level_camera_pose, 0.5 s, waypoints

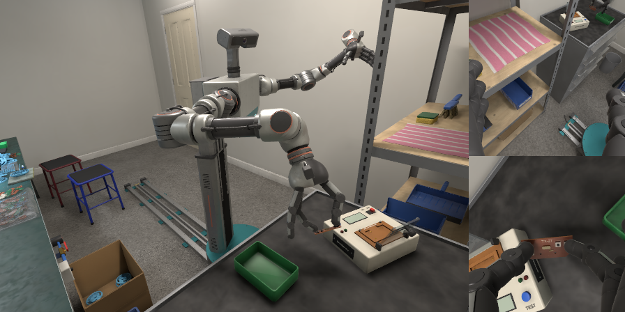R 183 378 473, 24 80 -54, -96 28 -1, 32, tips 0 -23 145, 23 82 143, 0 27 146, -23 82 143. L 620 98 1331, -11 49 -87, -99 -5 10, 126, tips 0 76 145, 23 -74 147, 0 -74 147, -23 -74 147. Base. Camera 500, -3 39 92, 100 7 0
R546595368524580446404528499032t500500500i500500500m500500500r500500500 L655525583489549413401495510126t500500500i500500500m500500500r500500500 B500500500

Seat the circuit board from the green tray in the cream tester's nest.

R573597373516596476405509471018t500504499m500493498
